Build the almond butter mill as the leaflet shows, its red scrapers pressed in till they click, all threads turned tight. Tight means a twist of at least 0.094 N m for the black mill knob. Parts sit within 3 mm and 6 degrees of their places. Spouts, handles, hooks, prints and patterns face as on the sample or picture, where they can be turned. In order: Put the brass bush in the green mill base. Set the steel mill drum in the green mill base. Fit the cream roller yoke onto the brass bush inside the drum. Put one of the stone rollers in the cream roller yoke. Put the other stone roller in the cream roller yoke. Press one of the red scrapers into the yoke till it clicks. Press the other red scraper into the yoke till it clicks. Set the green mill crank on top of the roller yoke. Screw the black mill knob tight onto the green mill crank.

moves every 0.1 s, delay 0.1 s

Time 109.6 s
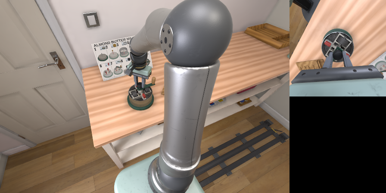C550 R491623373500600500408500540029e516520298

R500500500500502500500
R500500500500513500500
R500500500500525500500
R500500500500538500500
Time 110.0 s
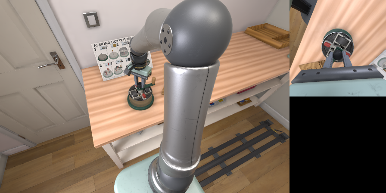C550 R491623373500600500415500552029e516520298

R500500500500549500500
R500500500500554500500
R500500500500554500500
R500500500500554500500
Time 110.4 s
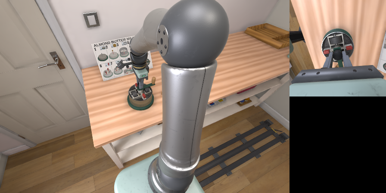C550 R491623373500600500483500598029e514520297

R500500500500555500500
R500500500500555500500
R500500500500554500500
R500500500500554500500
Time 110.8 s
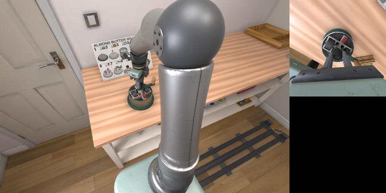C550 R491623373500600500553500585029e513520297

R500500499500554500500
R500500499500554500500
R500500499500555500500
R500500499500555500500
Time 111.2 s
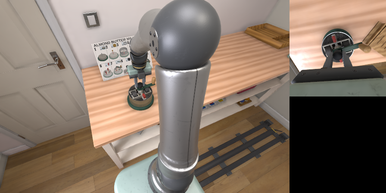C550 R491623373500600500598500518029e512520296

R500500499500554500500
R500500499500554500500
R500500499500554500500
R500500499500554500500
